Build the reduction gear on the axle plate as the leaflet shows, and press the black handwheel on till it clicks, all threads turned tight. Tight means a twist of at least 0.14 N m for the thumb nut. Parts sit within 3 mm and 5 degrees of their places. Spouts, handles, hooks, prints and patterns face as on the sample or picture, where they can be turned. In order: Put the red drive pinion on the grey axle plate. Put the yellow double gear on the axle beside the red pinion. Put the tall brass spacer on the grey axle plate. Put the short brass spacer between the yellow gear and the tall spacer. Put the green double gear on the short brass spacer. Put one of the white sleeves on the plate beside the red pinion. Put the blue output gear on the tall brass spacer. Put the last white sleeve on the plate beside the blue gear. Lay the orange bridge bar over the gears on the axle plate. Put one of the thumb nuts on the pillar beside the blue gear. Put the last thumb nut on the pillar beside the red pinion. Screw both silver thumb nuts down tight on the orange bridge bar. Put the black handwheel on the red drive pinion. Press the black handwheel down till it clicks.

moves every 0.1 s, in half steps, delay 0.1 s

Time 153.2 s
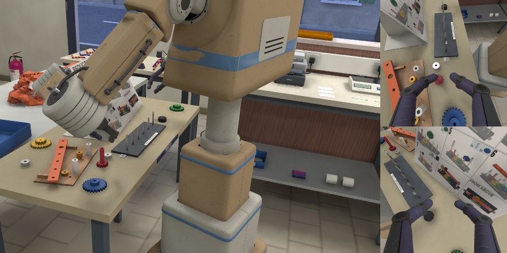C522 R466610617447577465446500584043t500470646i500530647e555540631 L440617504519577562596500471024t500521646i500480646e449557411

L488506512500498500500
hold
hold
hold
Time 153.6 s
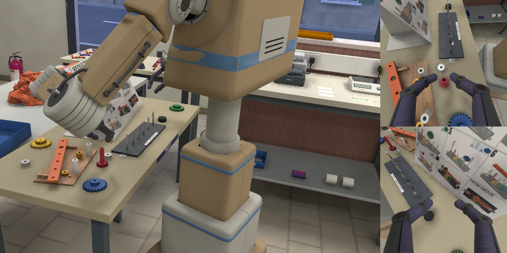C522 R466610617447577465446500584043t500470646i500530647e555540631 L437619507518577562596500472024t500521646i500480646e448559415

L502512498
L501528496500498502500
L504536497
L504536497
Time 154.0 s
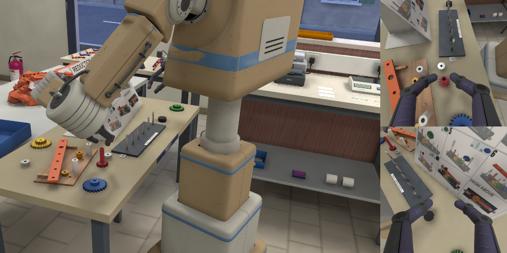C522 R466610617447577465446500584043t500470646i500530647e555540631 L437623506517577562596500473024t500521646i500480646e449560415

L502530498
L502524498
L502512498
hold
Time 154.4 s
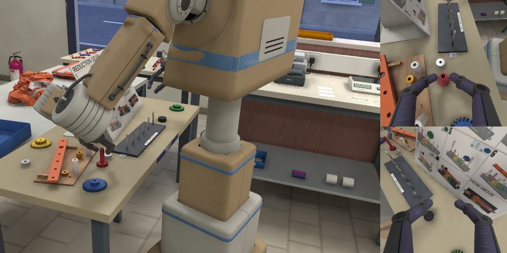C522 R466610617447577465446500584043t500470646i500530647e555540631 L437629506517577562596500473024t500521646i500480646e451563417

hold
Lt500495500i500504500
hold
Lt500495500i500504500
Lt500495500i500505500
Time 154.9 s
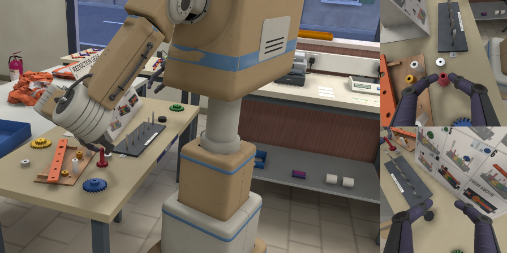C522 R466610617447577465446500584043t500470646i500530647e555540631 L437629506517577562596500473018t500517646i500482646e451563417

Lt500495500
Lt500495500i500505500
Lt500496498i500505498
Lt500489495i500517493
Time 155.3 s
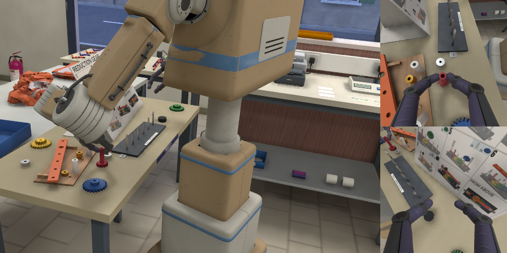C522 R466610617447577465446500584043t500470646i500530647e555540631 L437629506517577562596500473011t500513647i500485647e451563417

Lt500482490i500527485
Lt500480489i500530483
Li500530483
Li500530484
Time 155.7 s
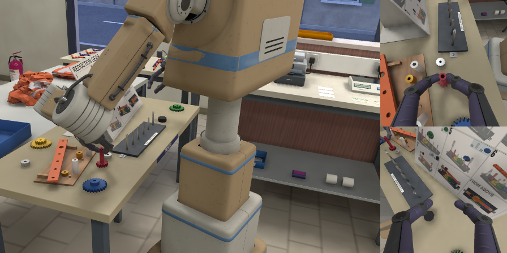C522 R466610617447577465446500584043t500470646i500530647e555540631 L437629506517577562596500473007t500511645i500487646e451563417

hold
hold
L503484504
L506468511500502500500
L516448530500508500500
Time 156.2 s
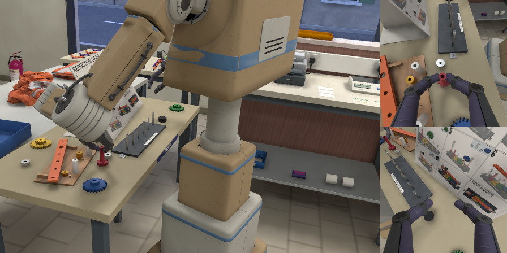C522 R466610617447577465446500584043t500470646i500530647e555540631 L437628507517577562596500473007t500511645i500487646e451563417

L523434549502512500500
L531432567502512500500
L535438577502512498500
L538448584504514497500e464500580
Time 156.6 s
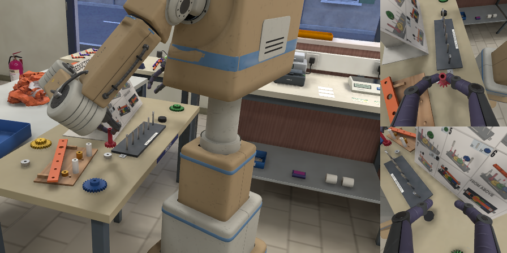C522 R466610617447577465446500584043t500470646i500530647e555540631 L443615518522576561594501466007t500511645i500487646e446563424

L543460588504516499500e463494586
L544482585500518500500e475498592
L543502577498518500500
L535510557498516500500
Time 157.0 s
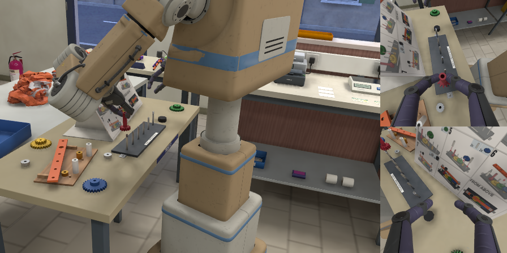C522 R466610617447577465446500584043t500470646i500530647e555540631 L452609537530575559589500455007t500511645i500487646e440563441

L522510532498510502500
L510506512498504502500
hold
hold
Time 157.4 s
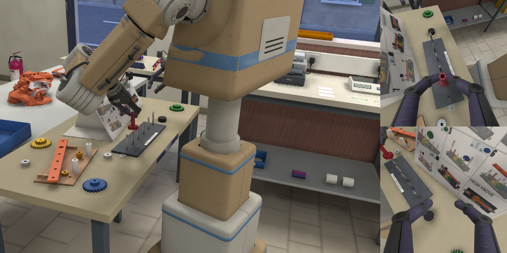C522 R466610618447577465446500584043t500470646i500530647e555540631 L456612543532577555586500449007t500511645i500487646e440563452

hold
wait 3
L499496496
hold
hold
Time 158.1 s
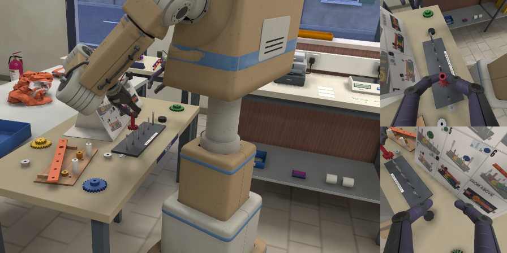C522 R466610618447577465446500584043t500470646i500530647e555540631 L456611543532577555586500449007t500511645i500487646e440563452

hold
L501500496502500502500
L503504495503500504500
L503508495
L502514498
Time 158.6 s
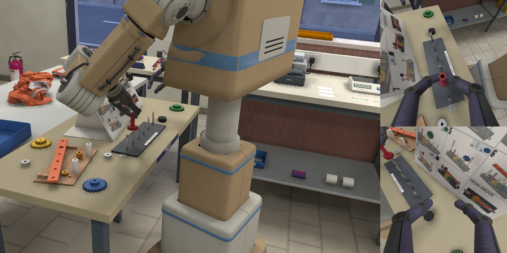C522 R466610618447577465446500584043t500470646i500530647e555540631 L456612543531577556586502449007t500511645i500487646e441564451

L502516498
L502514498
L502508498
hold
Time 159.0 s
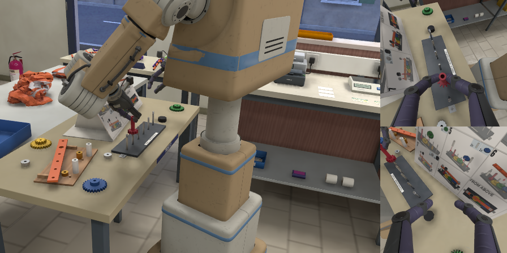C522 R466610618447577465446500584043t500470646i500530647e555540631 L456616543531577556586502449007t500511645i500487646e442565451

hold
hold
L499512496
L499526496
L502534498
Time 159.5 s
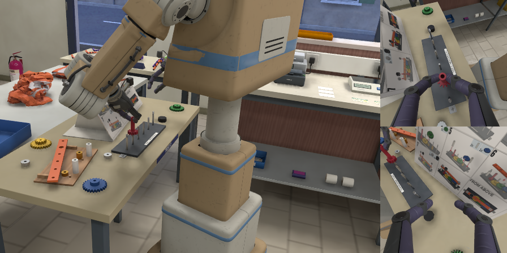C522 R466610618447577465446500584043t500470646i500530647e555540631 L456617543531577556586502449007t500511645i500487646e442565451

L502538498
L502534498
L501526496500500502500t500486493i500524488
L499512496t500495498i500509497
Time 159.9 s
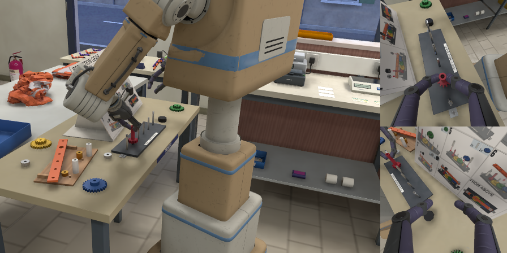C522 R466610618447577465446500584043t500470646i500530647e555540631 L456625543532577556586502449007t500511645i500487646e445567451

L500502498t500501500i500499500
Lt500503500i500497500
Lt500504500i500495500
Li500497500
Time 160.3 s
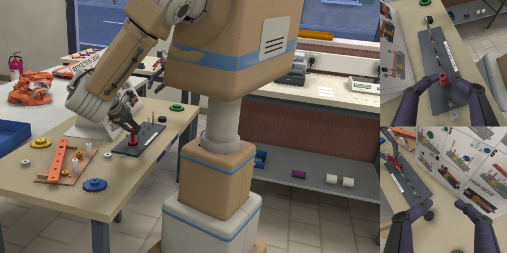C522 R466610618447577465446500584043t500470646i500530647e555540631 L456627543531577556586503449011t500513645i500485646e445567451

Lt500503500
Lt500503500
Lt500503500i500499500
hold
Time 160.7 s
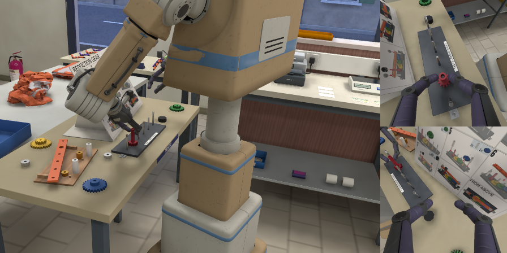C522 R466610618447577465446500584043t500470646i500530647e555540631 L456627543531577556586503449019t500517645i500482646e445567451

hold
hold
L498486490502498500500
L491476483502492500500
L471474477502480498500
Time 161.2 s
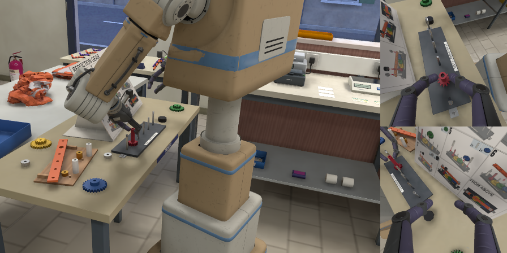C522 R466610618447577465446500584043t500470646i500530647e555540631 L456626543531577557586503450021t500519646i500481646e445567450

L450476475502470498500t500507500i500493500
L429480481504464497500t500511500i500489500
L417490489504462499500
L407496495504462499500
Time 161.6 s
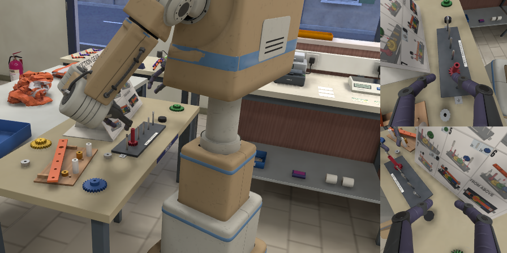C522 R466610617447577465446500584043t500470646i500530647e555540631 L443621538518575564596502471036t500527646i500474646e445567442

L408498497504462499500
L408498497504462499500
L409500495504462499500
L409502493504460499500
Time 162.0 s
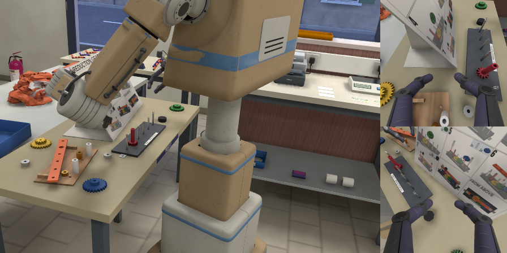C522 R466610618447577465446500584043t500470646i500530647e555540631 L425622538503574568600501495043t500530646i500471646e445566440

L411504490502460502500
L413506490502462502500
L411506490504460501500e495498515
L413508490504460501500
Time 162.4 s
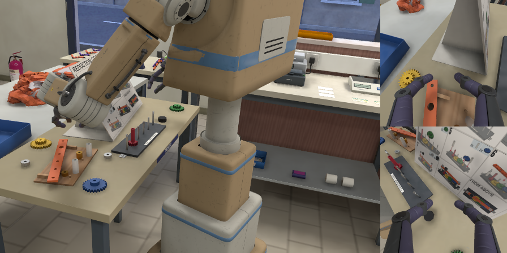C522 R466610617447577465446500584043t500470646i500530647e555540631 L402623537482572567596500526043t500530646i500470646e445566442

L415510491503462504500
L419516493503462504500
L429520493502466502500
L450518495502474502500
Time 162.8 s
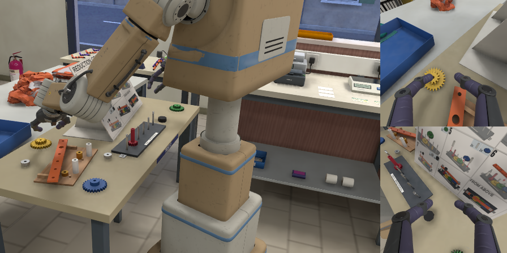C522 R466610617447577465446500584043t500470646i500530647e555540631 L384627535463570561586500552043t500530646i500470646e444566447

L471514497502482502500
L489506498
L498500498
hold
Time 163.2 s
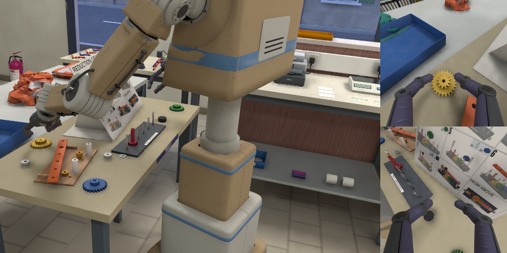C522 R466610618447577465446500584043t500470646i500530647e555540631 L378630535457569558580499561043t500530646i500470646e444566452

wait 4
L504496497
hold
hold
hold
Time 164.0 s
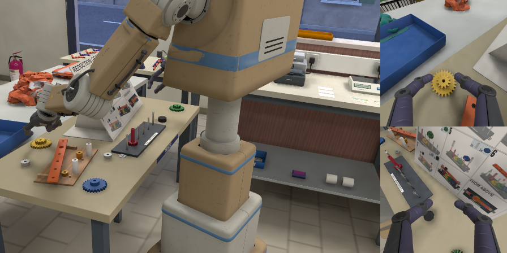C522 R466610617447577465446500584043t500470646i500530647e555540631 L378630535457569558580499561043t500530646i500470646e444566452

L502506498
L502518498498498502500
L502526498
L502528500
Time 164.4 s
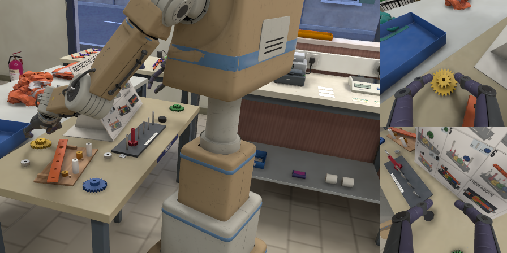C522 R466610617447577465446500584043t500470646i500530647e555540631 L378632535456569557579500561043t500530646i500470646e445567453

L502524498
L502518498
hold
hold
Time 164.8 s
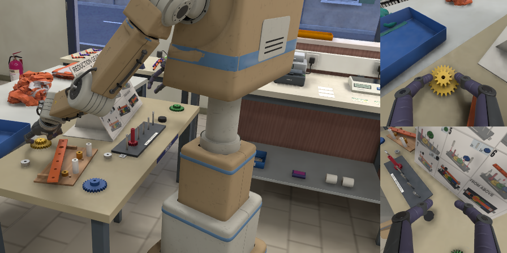C522 R466610618447577465446500584043t500470646i500530647e555540631 L378638535456569557579501561043t500530646i500470646e445566457

hold
Lt500496500i500505500
hold
hold
Lt500496500i500504500
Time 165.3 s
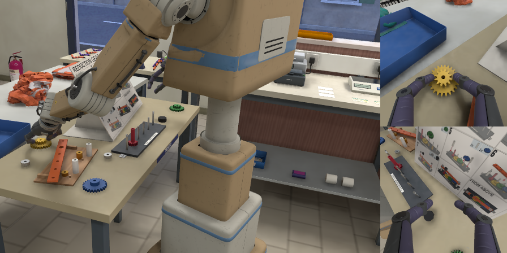C522 R466610618447577465446500584043t500470646i500530647e555540631 L378638535456569557579501561036t500526646i500474646e445566457

Li500504500
Lt500496500i500504500
Lt500499500i500503499
Lt500496499i500507498
L502498498t500493498i500512496
Lt500492497i500513496
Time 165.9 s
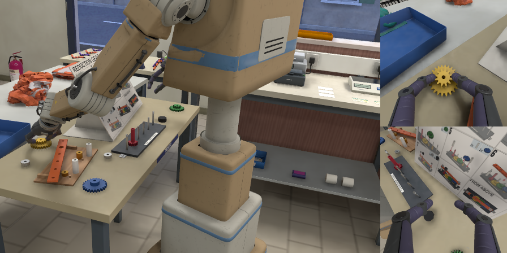C522 R466610618447577465446500584043t500470646i500530647e555540631 L378638535456569557579501561030t500524646i500477646e445566457

Lt500491497i500513496
hold
Lt500492498
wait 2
L504484497500502500500
L507468497500506500500
L524450496500516500500
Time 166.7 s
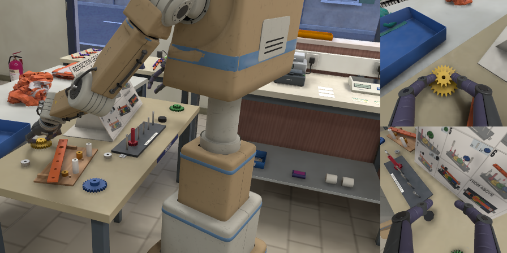C522 R466610618447577465446500584043t500470646i500530647e555540631 L378637535456570557579501561029t500523645i500478646e445566456

L544440496500528500500e488492449
L565442498500534500500e488490447
L579454499502538498500
L590466502502540498500
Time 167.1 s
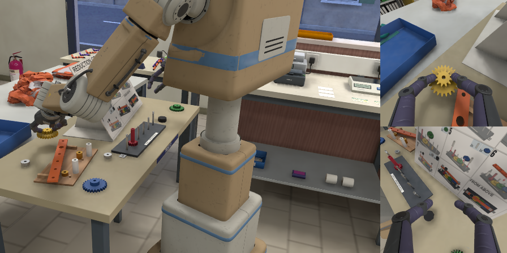C522 R466610617447577465446500584043t500470646i500530647e555540631 L386626535466570563588501547029t500523646i500478646e444566446

L596472500500540500500
L598476502500538500500
L600478502500538498500
L599480506502540498500
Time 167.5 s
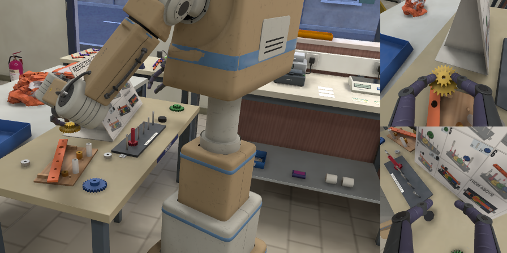C522 R466610617447577465446500584043t500470646i500530647e555540631 L406620535484570570598502521029t500523646i500478646e445566438

L598482510502540498500
L594484515500540498500
L592484522500540498500
L589486532500540500500
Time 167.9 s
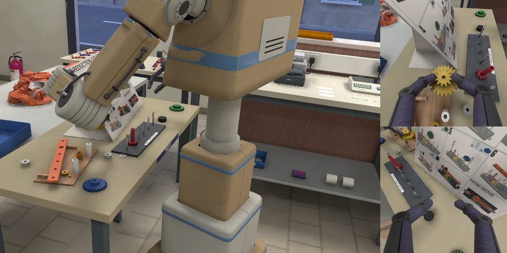C522 R466610617447577465446500584043t500470646i500530647e555540631 L426617537504570571600501493029t500523646i500478646e445566437

L585490541500538500500
L580494548500538498500
L577498553500538498500
L568506548500536500500
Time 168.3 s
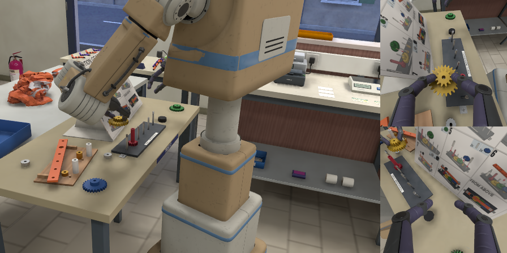C522 R466610617447577465446500584043t500470646i500530647e555540631 L445615546524570567594500466029t500523646i500478646e444566446

L559514544502534500500
L540518529502524500500
L521516512500514500500
L509510502500508500500
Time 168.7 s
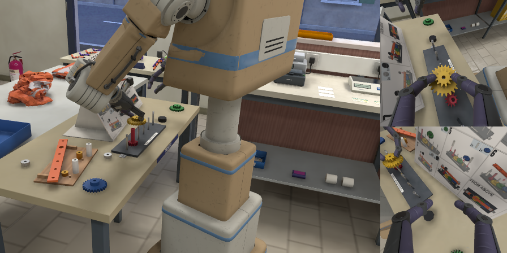C522 R466610618447577465446500584043t500470646i500530647e555540631 L458619555539570560583500445029t500523646i500478646e444564460

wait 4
L499498496
hold
hold
hold
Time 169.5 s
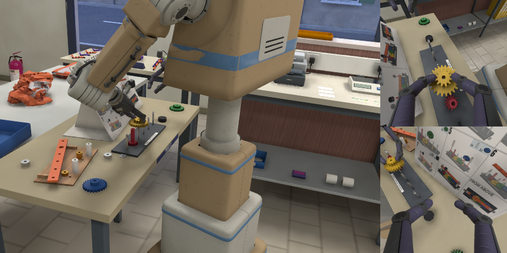C522 R466610618447577465446500584043t500470646i500530647e555540631 L459620555541570559581500442029t500523646i500478646e444564463

L499498496
L501502496500498502500
L501506496
L501512496
L501514496
L501514496
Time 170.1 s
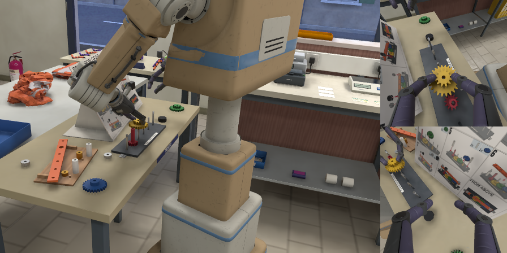C522 R466610618447577465446500584043t500470646i500530647e555540631 L459622555540570559582501443029t500523646i500478646e444564462

L500508498
hold
hold
hold
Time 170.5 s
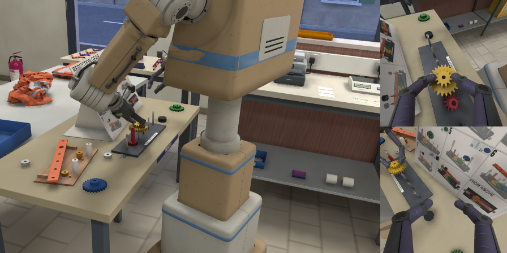C522 R466610618447577465446500584043t500470646i500530647e555540631 L459625555540570559582501443029t500523646i500478646e445565462

hold
L502512498498500500500
L502528498
L502536498
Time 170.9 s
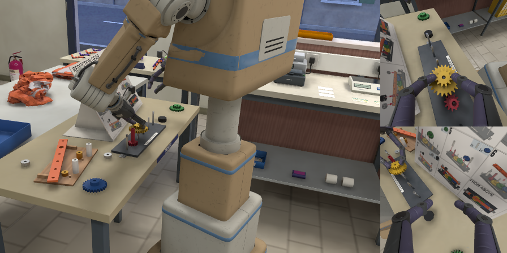C522 R466610618447577465446500584043t500470646i500530647e555540631 L459627555540571558582501443029t500523646i500478646e445565463

L502538498498500500500
L502532498
L500522498498500502500
L501512496
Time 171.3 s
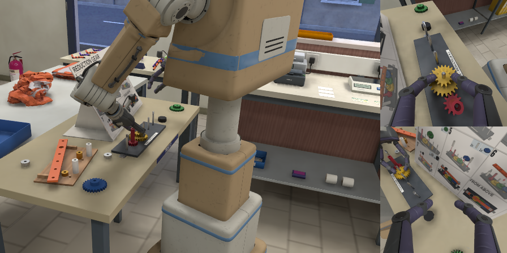C522 R466610618447577465446500584043t500470646i500530647e555540631 L459634555541571557582500442029t500523646i500478646e447565466

hold
Li500511497
hold
Lt500493498i500509498
Lt500498499i500503499
Lt500501500i500499500
Lt500503500i500497500
Lt500504500i500497500
Lt500503500i500497500
hold
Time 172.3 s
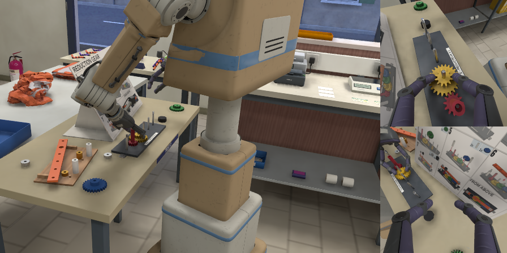C522 R466610618447577465446500584043t500470646i500530647e555540631 L459635555540572557582500442034t500526645i500475646e447565467

hold
Lt500502501
Li500499500
Lt500501500
